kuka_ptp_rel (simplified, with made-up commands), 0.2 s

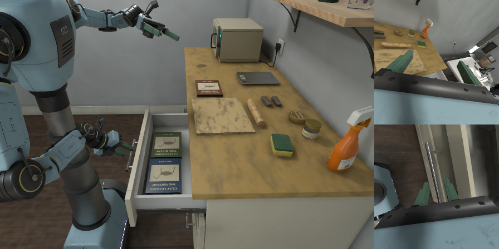R joints 12 35 -83 115 -22 -55 -1, 247 -28 821, 56 41 -72, 79 -1 61, 36. L joints 28 71 -27 140 52 -31 -131, 428 172 1241, 71 -66 -23, -58 -74 33, 110. Torso joints 417. Camera 479 -819 1477, 2 83 -55, 100 -3 0

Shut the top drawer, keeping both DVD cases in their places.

R: PTP_REL {A1 0.38, A2 -1.16, A3 0.17, A4 -2.16, A5 0.25, A6 0.99, A7 0.11}
L: PTP_REL {A1 -0.01, A2 0.04, A3 -0.02, A4 -0.06, A5 0.07, A6 0.09, A7 -0.06}
